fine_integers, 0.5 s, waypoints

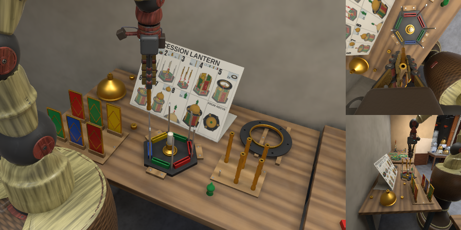R 475 8 298, 0 1 -100, -77 -64 0, 13. Base. Camera -234 -559 929, 64 42 -65, 58 -81 4
47496,819,29806,-28420,13282,47,1260,0,0,0

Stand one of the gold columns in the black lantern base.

47443,714,18576,-28449,13301,-58,810,-2,7,-1
